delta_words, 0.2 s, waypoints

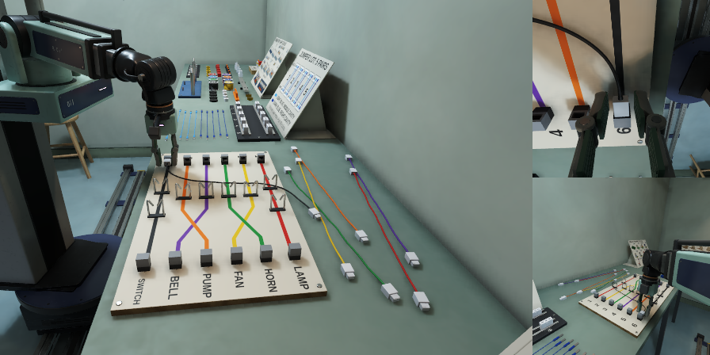R -254 373 848, -1 99 10, -99 1 -14, 28. Camera 415, 2 44 90, 100 -4 0

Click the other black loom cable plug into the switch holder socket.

R right 1 up 4 near 1
